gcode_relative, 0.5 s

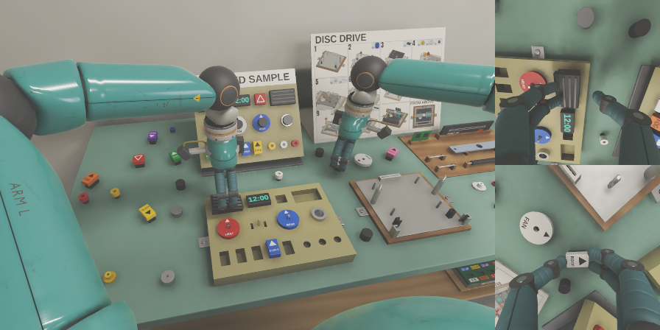R 575 -206 832, 0 0 -100, -75 66 0, 29, tips 0 -24 145, 12 23 146, -12 23 146. L 494 111 862, -5 0 -100, 100 0 -5, 48, tips 0 31 145, 12 -36 146, -12 -31 147. Base. Camera 69 153 1319, 73 -16 -67, -20 -98 1

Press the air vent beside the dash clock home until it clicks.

T1 G91 G1 X0.0 Y0.0 Z0.0 A0.0 B0.0 C0.0 S14.7
T2 G91 G1 X-7.6 Y-2.3 Z19.8 A0.2 B3.1 C-0.4 S27.5
T2 M100 (index) 0.0 4.7 -1.4
T2 M100 (middle) 0.0 1.5 -0.2
